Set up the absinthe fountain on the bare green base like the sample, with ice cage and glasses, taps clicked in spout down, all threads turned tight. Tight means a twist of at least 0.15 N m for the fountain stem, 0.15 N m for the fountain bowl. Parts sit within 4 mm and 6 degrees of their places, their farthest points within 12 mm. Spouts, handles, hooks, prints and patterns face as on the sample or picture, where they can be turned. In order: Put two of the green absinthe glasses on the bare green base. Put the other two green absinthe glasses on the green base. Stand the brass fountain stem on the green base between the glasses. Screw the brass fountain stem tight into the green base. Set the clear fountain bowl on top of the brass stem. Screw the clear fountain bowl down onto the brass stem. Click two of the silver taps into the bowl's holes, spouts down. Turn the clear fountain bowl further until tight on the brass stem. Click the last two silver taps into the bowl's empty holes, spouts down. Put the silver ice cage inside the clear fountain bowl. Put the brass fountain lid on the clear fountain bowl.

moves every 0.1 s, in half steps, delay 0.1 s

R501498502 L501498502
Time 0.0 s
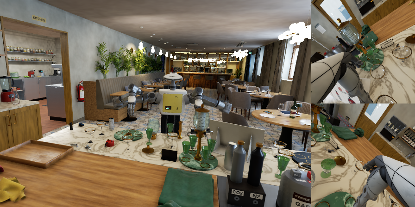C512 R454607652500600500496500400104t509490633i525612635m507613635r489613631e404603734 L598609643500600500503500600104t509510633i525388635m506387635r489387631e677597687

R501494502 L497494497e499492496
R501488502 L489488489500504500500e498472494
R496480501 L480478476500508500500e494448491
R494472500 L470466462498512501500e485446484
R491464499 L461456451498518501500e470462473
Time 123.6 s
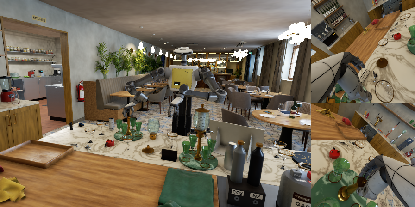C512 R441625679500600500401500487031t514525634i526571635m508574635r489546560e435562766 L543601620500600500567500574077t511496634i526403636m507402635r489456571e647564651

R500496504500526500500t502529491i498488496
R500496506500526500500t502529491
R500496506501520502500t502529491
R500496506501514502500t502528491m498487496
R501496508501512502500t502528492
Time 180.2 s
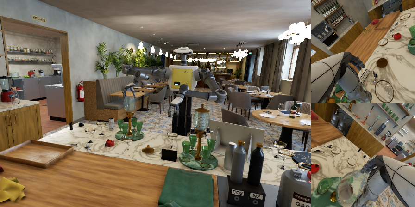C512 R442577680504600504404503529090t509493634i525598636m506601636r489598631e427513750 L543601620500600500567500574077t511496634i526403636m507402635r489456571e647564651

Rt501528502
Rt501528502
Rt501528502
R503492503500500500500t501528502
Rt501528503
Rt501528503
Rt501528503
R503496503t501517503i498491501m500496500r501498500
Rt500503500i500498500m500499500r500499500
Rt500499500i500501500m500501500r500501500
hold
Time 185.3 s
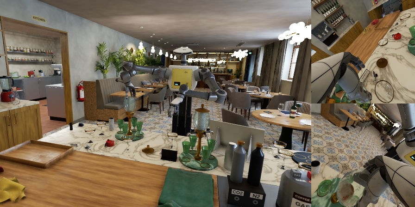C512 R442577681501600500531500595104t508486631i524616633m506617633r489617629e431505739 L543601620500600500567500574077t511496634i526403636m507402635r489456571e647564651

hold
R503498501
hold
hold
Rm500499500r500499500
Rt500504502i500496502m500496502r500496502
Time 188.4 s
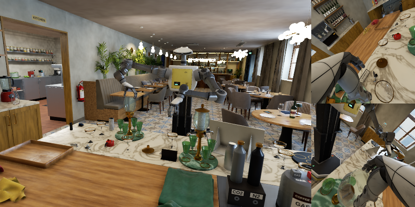C512 R444577682500600501596500471090t510497634i525602635m507604635r489600631e427499765 L543601620500600500567500574077t511496634i526403636m507402635r489456571e648564651

R506500500498598501500t500529501
R504500499498582501500t500529501r501495500
R504500499498574501500t500529501
R504500499499570503500t500529501
R504500499499566503500t500529501
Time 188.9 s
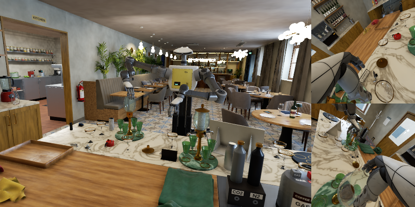C512 R445577682501600501542500409090t510497634i526602635m507604635r489600631e430493783 L543601620500600500567500574077t511496634i526403636m507402635r489456571e647564651

R504500499498564501500t500529501
R504500499500566500500t500529501
R504500499500574500500t500529501
R503500497498580501500t500529501
R501500497501590502500t500529501
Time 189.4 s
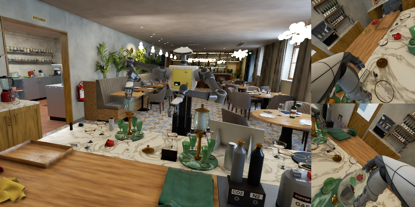C512 R445577681501600500486500401090t510497634i525602636m507604635r489599631e430495787 L543601620500600500567500574077t511496634i526403636m507402635r489456571e647564651

R501500497501600502500t500529501e486522426
R499500496501606502500t500529501
R499498496502608499500t500529501
R500498500503602501500t500530501m500491500
R500498500503590501500t500530501
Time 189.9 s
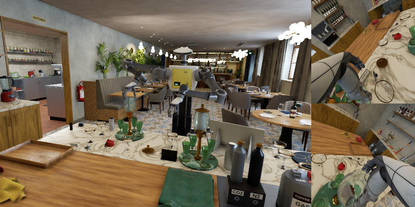C512 R444577679501600498407500462090t510496634i525601636m506603635r489599631e427500769 L543601620500600500567500574077t511496634i526403636m507402635r489456571e647564651

R501498502503572501500t500530501
R503498501504554500500t500530501i498484500
R503498501504530500500t500530501e507498458
R503498501503510501500t500530501
R505498502502502499500t500530501i498484501
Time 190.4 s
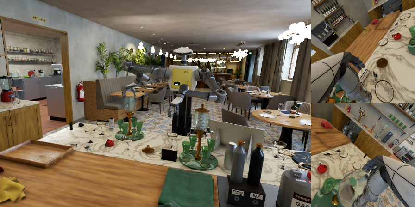C512 R443577679499600499401500512090t510496634i525601635m506603635r489599631e428503753 L543601620500600500567500574077t511496634i526403636m507402635r489456571e647564651

Rt500530501
Rt500527501i498485501m500491500
Rt500512501i499493500m500496500r500498500
Rt500499500i500499500m500499500r500499500
Ri500501500m500501500r500501500
Rt500499500
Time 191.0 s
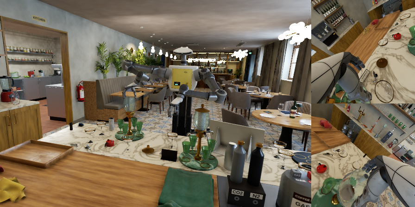C512 R443578679500600499401500512094t509494634i525604635m506605635r489600631e428503752 L543601620500600500567500574077t511496634i526403636m507402635r489456571e647564651

Rm500501500r500501500
Rt500499500i500501500m500502500r500502500
R503498501t499495499i500506500m500507500r500507500
Rt499490497i500513498m500511499r501515499
Rt499491496i500512497m500509498r500515498
Rt499495497i500506498r500509498
Rt500499499
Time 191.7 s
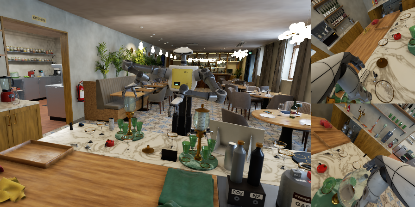C512 R443578679500600499401500512104t508486631i525616633m506616634r489616630e428503752 L543601620500600500567500574077t511496634i526403636m507402635r489456571e647564651

Ri500501499
R503498503500488500500t500501501i500503498
R505498502500470500500
R505496502500448500500
R506498504498430501500
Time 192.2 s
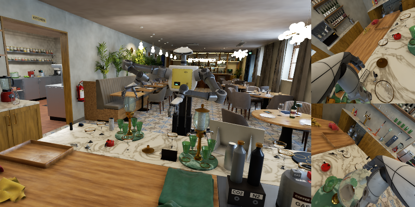C512 R444578679500600500400500497104t508486631i525612635m506617633r489617629e428503755 L543601620500600500567500574077t511496634i526403636m507402635r489456571e647564651

R509498505498412501500
R509498505500400500500
R507498506500394500500
R507496506497392499500
R505496507497398499500
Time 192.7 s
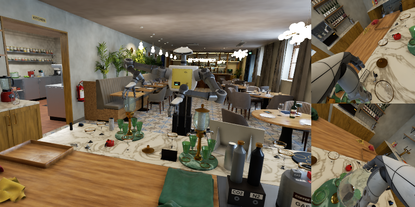C512 R445578680500600501440501420104t508486631i525612635m506617633r489617629e428499777 L543601620500600500567500574077t511496634i526403636m507402635r489456571e647564651

R503496507499408498500
R502498506499416498500
R501496504497424499500
R500496504497432499500
R500496504499436498500
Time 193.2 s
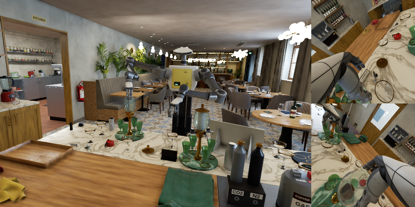C512 R445578681500600501517501401104t508486631i525612635m506617633r489617629e430494787 L543601620500600500567500574077t511496634i526403636m507402635r489456571e647564651

R501496504500434500500
R503496503500430500500e493500454
R503496503500426500500
R501494504502414499500
R501496504503400501500
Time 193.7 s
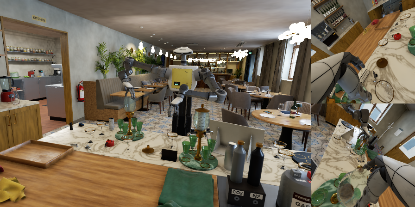C512 R444578682500600499568500427104t508486631i525612635m506617633r489617629e429494780 L543601620500600500567500574077t511496634i526403636m507402635r489456571e647564651

R501498502503392501500e494528397
R499498503503392501500
R498498501503392501500
R498498501503392501500e510526399
R496498501503392503500
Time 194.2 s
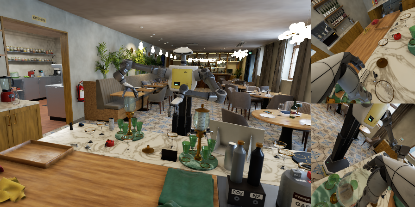C512 R443577682501600498596500527104t508486631i525612635m506617633r489617629e428501757 L543601620500600500567500574077t511496634i526403636m507402635r489456571e648564651

R498498501503394503500
R499498498503400503500e518514431
R499498498502410506500
R500498500502432506500
R500498500501452504500
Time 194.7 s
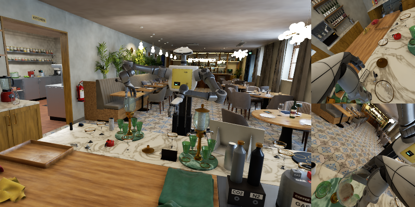C512 R442578681501600499538500592104t508486631i525612635m506617633r489617629e431504740 L543601620500600500567500574077t511496634i526403636m507402635r489456571e648564651

R501498502501474502500
R503498501501490502500
hold
hold
hold
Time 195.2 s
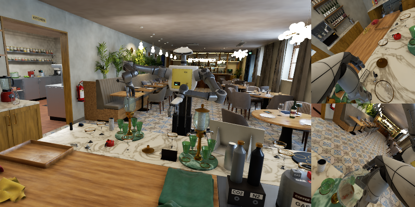C512 R442578681501600500522500598104t508486631i525612635m506617633r489617629e432505738 L543601620500600500567500574077t511496634i526403636m507402635r489456571e647564651

hold
Rt501504502i500498501m500497502r500497502
Rt501506502i500496500m500495502r500495502
Rt501506502i500496500m500495502r500495502
Rt501505501i500497500m500495501r500495501
Rt500502501i500495500m500495500r500495500
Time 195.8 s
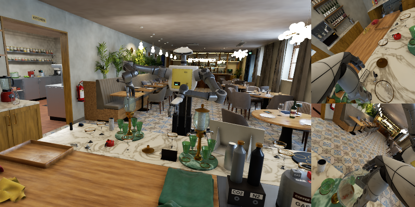C512 R442578681500600500522500598102t509492633i524607635m506612635r489612631e432505738 L543601620500600500567500574077t511496634i526403636m507402635r489456571e647564651

Ri500495500m500495500r500495500
Rt500502500m500495500r500496500
Rt501504500i500501500m500495500r500495500
Rm500495500r500495500
Ri500496501m500499500r500495500
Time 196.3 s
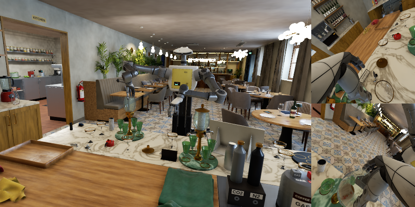C512 R442578681500600500522500598094t509495634i525604635m506606635r489606631e432505738 L543601620500600500567500574077t511496634i526403636m507402635r489456571e647564651

Rt500513502i500489501m500496500r500495500
Rt500525502i500483501m500492500
R503496503500508500500t500530502i499482501m500490500r500496500
R503496503500524500500t500529502r500495500
R503498503498544501500t500530501i498482501m500490500e499496503
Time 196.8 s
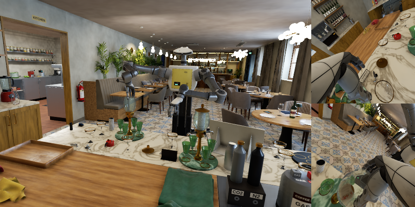C512 R442578681500600500527500596089t510497634i525602636m506604635r489601631e432505738 L543601620500600500567500574077t511496634i526403636m507402635r489456571e647564651

R504498505498566501500t500530500i498482500
R504498505500584500500t500530500
R504498505499598498500t500530500r500495500e489494543
R504498505497606499500t500530501
R506498504498608501500t500529501
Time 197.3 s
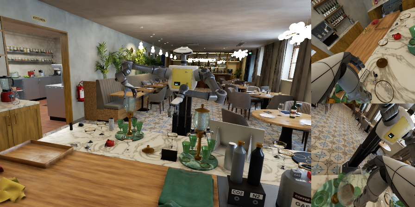C512 R443578682500600500585500553089t510498634i525602635m506605635r489601631e429503746 L543601620500600500567500574077t511496634i526403636m507402635r489456571e647564651

R506498504498608501500t500529501m500489500e491480576
R507498502497606499500t500529501
R507498502497608499500t500530501r501494501
R504498500498608501500t500530501m500490500
R504498500498600501500t500530501
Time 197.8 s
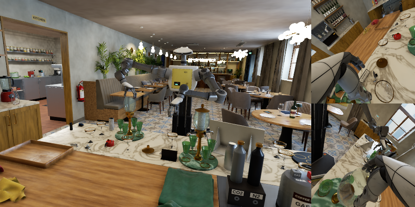C512 R444578682499600501589501455089t510498634i525602635m507604635r489600631e428497769 L543601620500600500567500574077t511496634i526403636m507402635r489456571e648564651

R503500501496586501500t500529501r500495500
R503500501498576501500t500529501r500496500
R502498499498570501500t500529501
R502498499499566503500t500529500r501495500
R503498501499564503500t500529500
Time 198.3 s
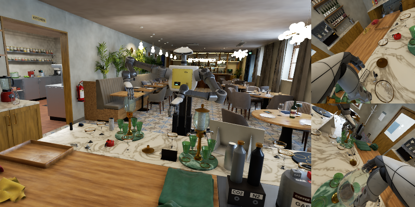C512 R445578682499600501533501406089t510498634i526602635m507604635r489601631e430493785 L543601620500600500567500574077t511496634i526403636m507402635r489456571e647564651

R503498501498566501500t500529501
R502500499498576501500t500529501
R502498499499582503500t500529501
R502498499499592503500t500529501e488514453
R501498497498600501500t500529501
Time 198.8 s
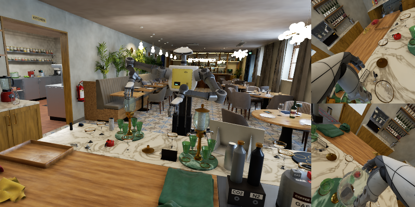C512 R445578681500600501464501407089t510498634i526602635m507604635r489600631e430496786 L543601620500600500567500574077t511496634i526403636m507402635r489456571e647564651

R499498498499604503500t500529501
R499498498501606502500t500530501i497482501
R499498498501602502500t500530501e497522389
R500498500501592502500t500530501
R501498502501574504500t500530501
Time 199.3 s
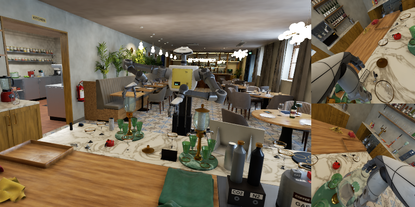C512 R444578680501600500403500477089t510497634i525601635m507604635r489600631e427501764 L543601620500600500567500574077t511496634i526403636m507402635r489456571e647564651

R501498502501554502500t500530501
R501498504503532501500t500530501
Rt500530501
R503498503501502502500t500530501
Rt500530501
